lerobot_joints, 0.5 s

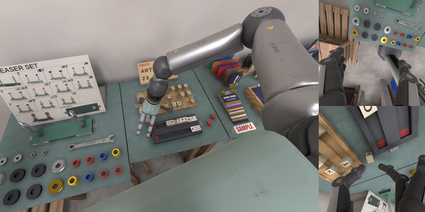R joints 91 37 -118 111 -50 -7 11, 472 -112 876, 7 23 -97, -85 52 7, 31, tips 0 -25 145, 23 102 129, 0 23 146, -23 103 129. L joints 11 129 -4 127 -71 35 -143, 347 445 1177, 0 0 -100, 0 -100 0, 126, tips 0 76 145, 23 -74 147, 0 -74 147, -23 -74 147. Torso joints 796. Base. Head -23 56. Camera 120 -26 1510, 51 -22 -83, -39 -92 0
{"right_j1.pos": 91.5, "right_j2.pos": 37.3, "right_j3.pos": -117.9, "right_j4.pos": 110.6, "right_j5.pos": -49.8, "right_j6.pos": -7.3, "right_j7.pos": 11.5, "right_grip.pos": 24, "right_thumb_x.pos": 0.0, "right_thumb_y.pos": -25.1, "right_thumb_z.pos": 145.0, "right_index_x.pos": 23.0, "right_index_y.pos": 102.3, "right_index_z.pos": 129.2, "right_middle_x.pos": 0.0, "right_middle_y.pos": 23.3, "right_middle_z.pos": 146.2, "right_ring_x.pos": -23.0, "right_ring_y.pos": 103.1, "right_ring_z.pos": 128.5, "left_j1.pos": 11.3, "left_j2.pos": 128.9, "left_j3.pos": -4.4, "left_j4.pos": 126.7, "left_j5.pos": -71.4, "left_j6.pos": 35.3, "left_j7.pos": -143.0, "left_grip.pos": 100, "left_thumb_x.pos": 0.0, "left_thumb_y.pos": 75.7, "left_thumb_z.pos": 144.9, "left_index_x.pos": 23.0, "left_index_y.pos": -74.1, "left_index_z.pos": 146.5, "left_middle_x.pos": 0.0, "left_middle_y.pos": -74.1, "left_middle_z.pos": 146.5, "left_ring_x.pos": -23.0, "left_ring_y.pos": -74.1, "left_ring_z.pos": 146.5, "t1.pos": 796.0, "forward.pos": 0.0, "left.pos": 0.0, "turn_left.pos": 0.0, "pan.pos": -23.1, "tilt.pos": 56.0}

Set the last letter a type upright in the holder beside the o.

{"right_j1.pos": 86.6, "right_j2.pos": 48.5, "right_j3.pos": -118.1, "right_j4.pos": 116.3, "right_j5.pos": -35.8, "right_j6.pos": -13.7, "right_j7.pos": 2.1, "right_grip.pos": 24, "right_thumb_x.pos": 0.0, "right_thumb_y.pos": -25.4, "right_thumb_z.pos": 145.6, "right_index_x.pos": 23.0, "right_index_y.pos": 103.2, "right_index_z.pos": 129.4, "right_middle_x.pos": 0.0, "right_middle_y.pos": 23.4, "right_middle_z.pos": 146.0, "right_ring_x.pos": -23.0, "right_ring_y.pos": 102.5, "right_ring_z.pos": 128.3, "left_j1.pos": 11.0, "left_j2.pos": 128.9, "left_j3.pos": -4.3, "left_j4.pos": 126.6, "left_j5.pos": -71.4, "left_j6.pos": 35.2, "left_j7.pos": -143.0, "left_grip.pos": 100, "left_thumb_x.pos": 0.0, "left_thumb_y.pos": 75.7, "left_thumb_z.pos": 144.9, "left_index_x.pos": 23.0, "left_index_y.pos": -74.1, "left_index_z.pos": 146.5, "left_middle_x.pos": 0.0, "left_middle_y.pos": -74.1, "left_middle_z.pos": 146.5, "left_ring_x.pos": -23.0, "left_ring_y.pos": -74.1, "left_ring_z.pos": 146.5, "t1.pos": 796.0, "forward.pos": -0.1, "left.pos": -0.1, "turn_left.pos": 0.0, "pan.pos": -22.9, "tilt.pos": 56.0}
